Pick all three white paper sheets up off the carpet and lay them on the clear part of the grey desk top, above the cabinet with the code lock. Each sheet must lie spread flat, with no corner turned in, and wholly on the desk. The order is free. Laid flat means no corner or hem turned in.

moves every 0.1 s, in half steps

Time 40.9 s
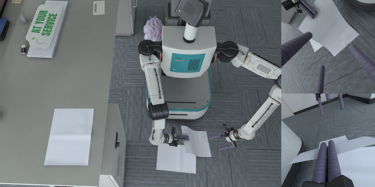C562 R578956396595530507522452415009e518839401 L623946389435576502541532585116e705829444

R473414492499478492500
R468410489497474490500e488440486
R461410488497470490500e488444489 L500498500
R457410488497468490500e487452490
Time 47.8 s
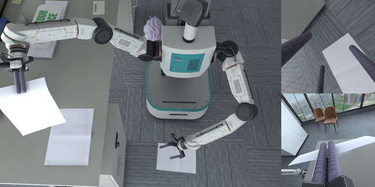C562 R373726369517533407418453468009e444744467 L536955376436577502541532585116e644839398

R405526534512532504500e478528483
R413536543516530502500
R445550554523522500500
R477564568528512499500
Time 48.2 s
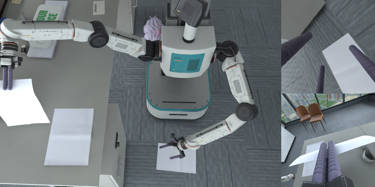C562 R355735379497545411413455480009e440747467 L536955376436577502541532585116e645839398

R501566576534506498500
R509566579535502496500
R508570576534500498500e520482503
R507574568528500499500e526484482
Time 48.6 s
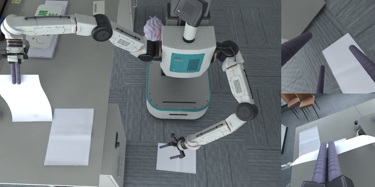C562 R355748393496563422411461474009e446741471 L536955376436577502541532585116e645839398

R506578542518500499500e532488464
R504582515e526492462
R503582490500498500500e518496469
R500578473492500501500e513500472
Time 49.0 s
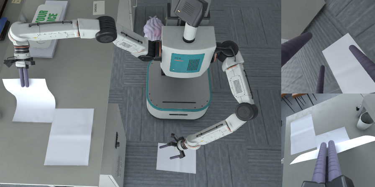C562 R355766400496571429411465470009e453738464 L536955376436577502541532585116e644839398

R499572464490500500500e507506470
R500568463494500501500
R501566466
R501562468502500501500
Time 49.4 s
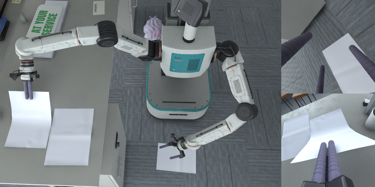C562 R355783392496567426412463471009e454740458 L536955376436577502541532585116e644839398

R499556472506500499500
R500552473508500499500e492526461
R501546476510500500500
R502540481513500500514
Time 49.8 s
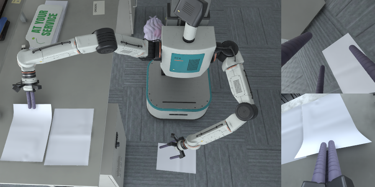C562 R354797385497571429411465469009e452744451 L536955376436577502541532585116e644839398

R501520488523502500500
R502504491530500500523
R503496492534500498500
R500500497534500498507
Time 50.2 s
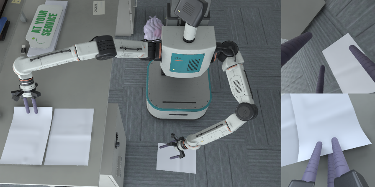C562 R354801382497585447411474463033e450750445 L536955376436577502541532585116e644839398

R500498500530500500500
R502496504526500499505
R503490512518500499500
R503482522513500500508
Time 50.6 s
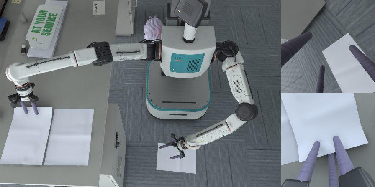C562 R354801382498593464411482459045e445756442 L536955376436577502541532585116e644839398

R505458524507500500500
R503442520
R503460512
R502488507
